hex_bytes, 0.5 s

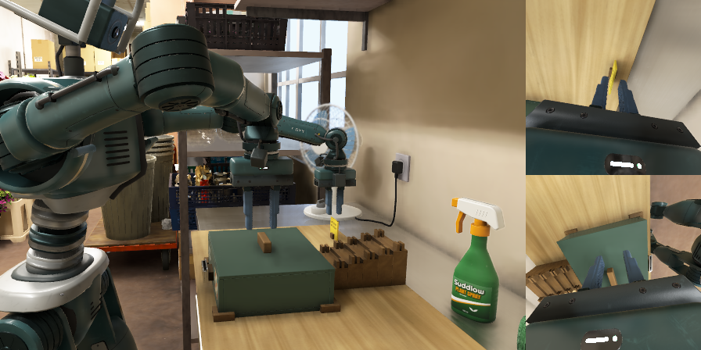R -2 224 811, 0 100 1, -98 0 -19, 35. L 209 313 1265, 0 100 0, 98 0 18, 19. Base. Camera 407, 0 16 99, 100 -1 0

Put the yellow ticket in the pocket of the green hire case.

D19951792800800800AE4800800800800800800D3A800800800
